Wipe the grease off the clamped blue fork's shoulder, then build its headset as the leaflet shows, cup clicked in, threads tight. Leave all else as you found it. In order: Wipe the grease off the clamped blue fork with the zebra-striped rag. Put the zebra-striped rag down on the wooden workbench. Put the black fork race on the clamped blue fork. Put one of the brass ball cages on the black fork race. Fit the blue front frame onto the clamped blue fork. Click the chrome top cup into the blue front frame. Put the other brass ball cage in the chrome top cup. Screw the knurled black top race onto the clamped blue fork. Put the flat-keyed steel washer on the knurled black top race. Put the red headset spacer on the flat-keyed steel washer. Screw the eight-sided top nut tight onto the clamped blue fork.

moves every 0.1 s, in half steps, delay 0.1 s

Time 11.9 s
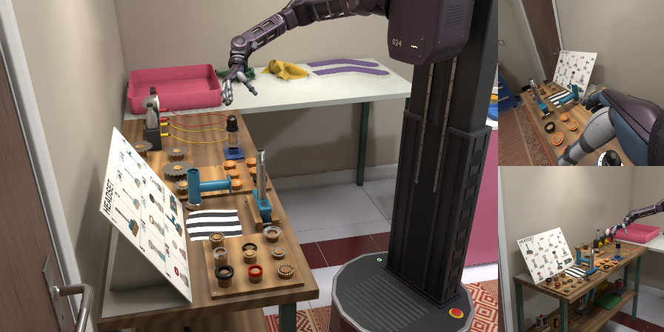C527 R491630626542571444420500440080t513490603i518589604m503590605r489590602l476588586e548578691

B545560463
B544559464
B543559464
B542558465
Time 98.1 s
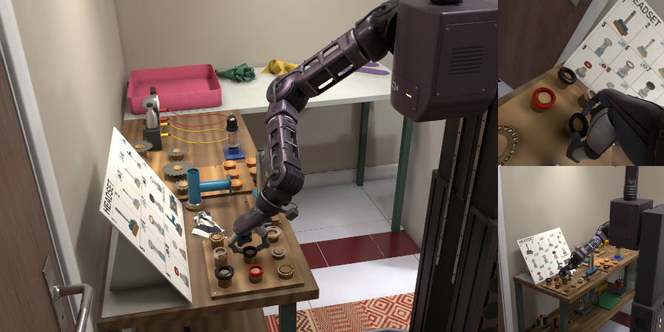C527 R495678489501600497401501483020t513516591i514560592m506538553r492537547l482535543e522606555

R502502499
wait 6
Rt500503499i501496499
Rt500499500i500501500
Rt500497500i500502500
Rt499495500i499505500
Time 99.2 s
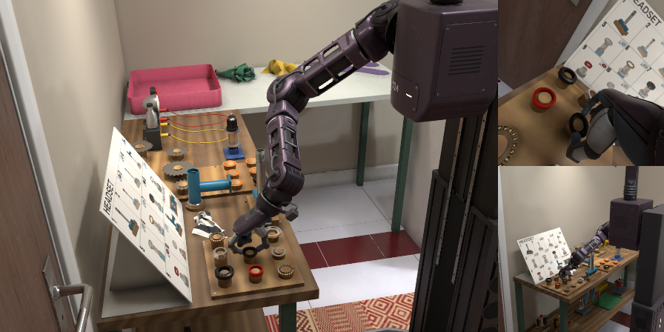C527 R495679488501600497401500483021t513516591i514561592m506538553r492537547l482535543e522606555

Rt499493501i499509500m500499503r500499502l500499502
Rt499496500i499507499m500500505r500499503l500498503
Rm500500505r500498505l501498503
Rm500500505r500500503l501498503
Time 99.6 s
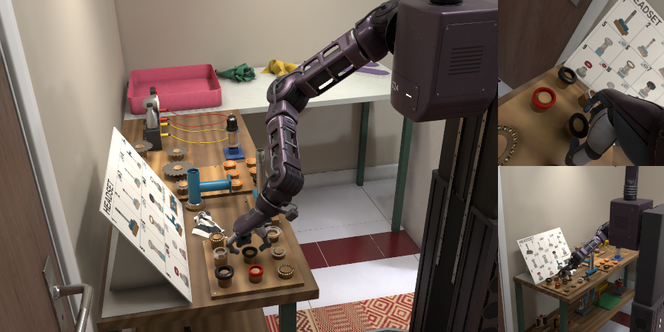C527 R495679488501600497401500483030t512510591i513568592m506537555r492536549l482534545e522606555

R502496499497500500500t501500500m500500504r499500503
R502488499492502499500m500499504r500500502
R501486502484506500500r500500502l500500501
R501492502474508500500l500500501
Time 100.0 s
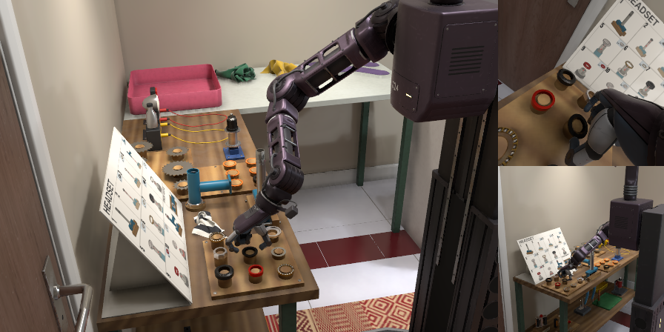C527 R495677488501600493401500484031t513509591i513569591m506537561r492535553l482532548e522605556

R502498503467510501500r500500501l500500501
R502502503463510499500r500499501l500500501
R502502503462510500500
R502502503460512498500
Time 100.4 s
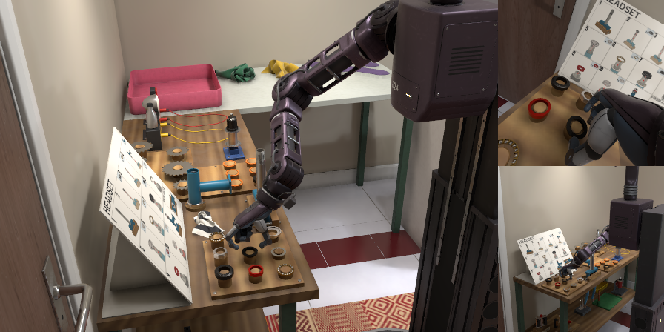C527 R495676488501597476401498489031t513509591i513570591m506536562r492535555l482532549e526607563

R501502502459512500500l500501501e533516535
R501502502459512500500
R501502502462512500500
R502502503462512500500
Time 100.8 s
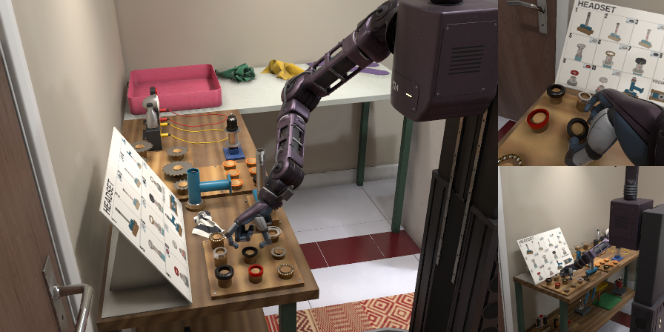C527 R495676488499585448400498498031t513509591i513570591m506536562r492534555l482533550e532611570

R502504503462512500500
R502504503459512500500
R503504500460510498500
R503504500463510499500
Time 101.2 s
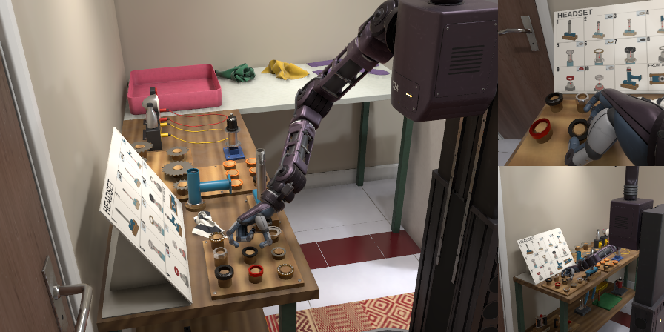C527 R495676488495569428400499507031t513509591i513570591m506536562r492534555l482533550e542617574

R503504498469510499500
R502504499476508502500
R500504500486506501500
hold
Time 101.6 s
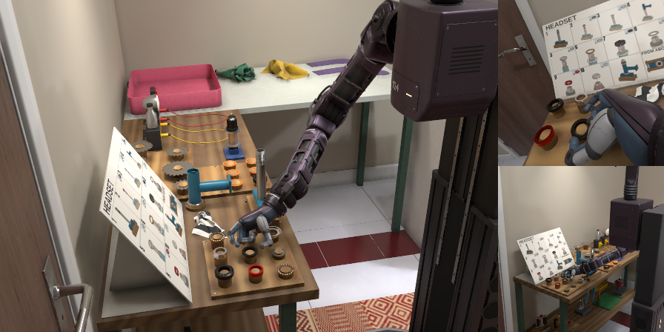C527 R495675488491554416401502512031t513509591i513570591m506536562r492534555l482533550e553624573

R502502499
hold
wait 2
R499512496
R499520496e516516485
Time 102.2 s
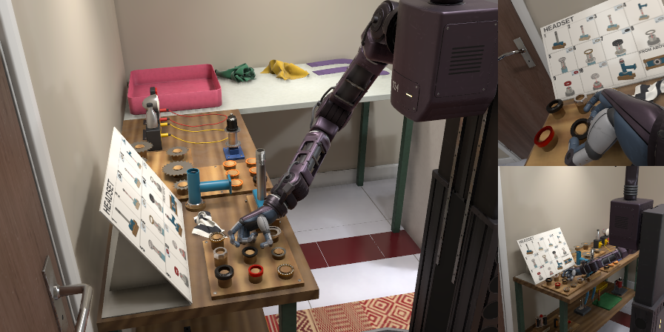C527 R495675488490553416401502513031t513509591i513570591m506536562r492534555l482533550e556625573

R501518494
R502510499500500500500
hold
hold
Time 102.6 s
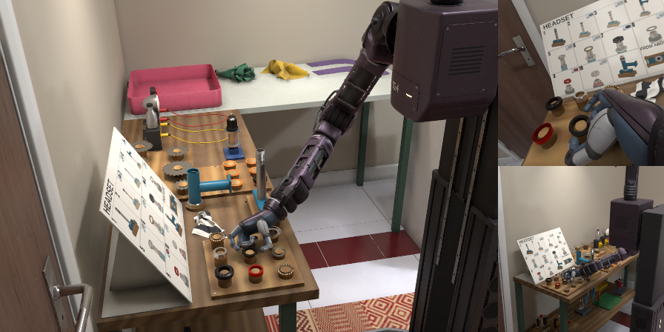C527 R495678488490553416401502513031t513509591i513570591m506536562r492534555l482533550e558628570

hold
Rm499501501
hold
hold
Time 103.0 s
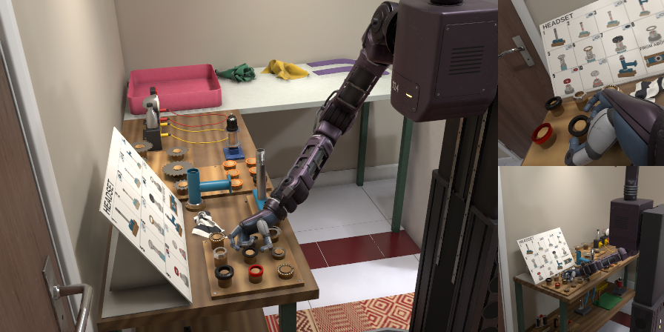C527 R495678488490553416401502513031t513509591i513570591m505536562r492534555l482533550e558628571

hold
R500500497510500500500m501500500
R500500497517500499500
R499502496519500498500
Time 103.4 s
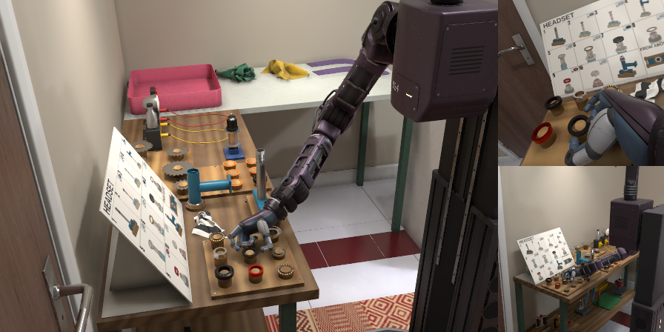C527 R495678488490556418401501513031t513509591i513570591m505537563r492534555l482533550e557627571

R499506496516498498500
hold
hold
hold
